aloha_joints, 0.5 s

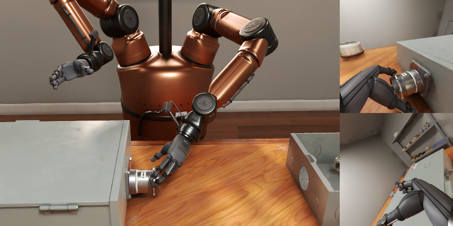R joints 35 34 24 143 1 -90 64, 498 -259 291, 95 32 5, 32 -94 -11, 81, tips 13 -10 103, 18 89 104, 3 90 105, -11 90 102. L joints 21 77 38 81 37 -8 -51, 631 -43 73, 1 -71 -71, -100 -1 0, 81, tips 13 11 103, 20 -90 104, 6 -93 105, -8 -34 55. Torso joints 107. Camera 1448 -24 634, -90 3 -44, 3 100 0
[0.371, 1.341, 0.671, 1.415, 0.645, -0.148, -0.888, 1.00, 0.013, 0.011, 0.103, 0.020, -0.090, 0.104, 0.006, -0.093, 0.105, -0.008, -0.034, 0.055, 0.614, 0.590, 0.416, 2.497, 0.024, -1.567, 1.124, 1.00, 0.013, -0.010, 0.103, 0.018, 0.089, 0.104, 0.003, 0.090, 0.105, -0.011, 0.090, 0.102, 0.107]

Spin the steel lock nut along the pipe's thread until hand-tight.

[0.565, 1.377, 0.847, 1.720, 0.490, -0.390, -0.899, 0.99, 0.013, 0.011, 0.103, 0.020, -0.090, 0.104, 0.005, -0.085, 0.105, -0.008, -0.034, 0.055, 0.616, 0.589, 0.416, 2.494, 0.023, -1.562, 1.125, 1.00, 0.013, -0.010, 0.103, 0.018, 0.089, 0.104, 0.003, 0.090, 0.105, -0.011, 0.090, 0.102, 0.106]
